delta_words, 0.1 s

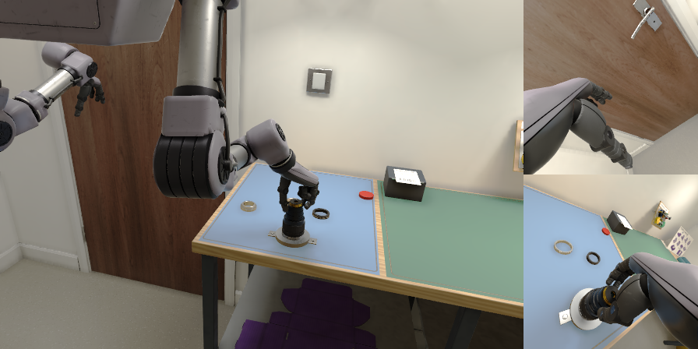R 109 443 825, 0 100 -1, 87 0 49, 44, tips 15 17 124, 23 75 125, 5 76 126, -12 42 59, -27 39 54. L -551 292 1167, -25 94 23, -23 18 -96, 96, tips 15 12 123, 26 -105 124, 5 -106 125, -16 -106 122, -40 -102 103. Base. Camera 544, 2 40 92, 100 -5 0

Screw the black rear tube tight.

R up 1 ccw 27 open 1t500500500i500500500m500500500r500499505l500499505 L right 0 tipaway 0
